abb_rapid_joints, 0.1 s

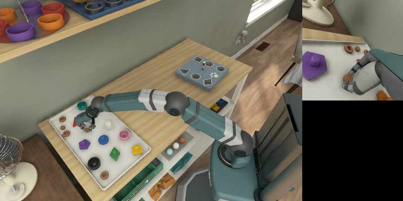R joints 1 52 58 33 0, 810 4 20, 0 0 -100, 100 -2 0, 11, tips 15 26 124, 16 60 126, 6 44 71. Torso joints 492. Base. Camera 315 545 898, 17 -67 -72, -97 -22 -2
MoveAbsJ [0.8,51.8,58.4,32.7,0.2], vmax, fine, tool0;
g_MoveTo 10.9;
Set_thumb [15.3,26.3,124.5];
Set_index [15.8,60.3,126.0];
Set_middle [6.5,44.0,71.2];
Set_torso [491.6];
Set_base [0.0,0.0,0.0];

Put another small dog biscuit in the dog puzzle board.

MoveAbsJ [1.3,50.0,59.9,32.9,-0.2], vmax, fine, tool0;
g_MoveTo 0.0;
Set_thumb [16.2,33.8,122.5];
Set_index [16.9,52.3,123.9];
Set_middle [6.5,44.0,68.8];
Set_base [0.3,0.0,0.0];
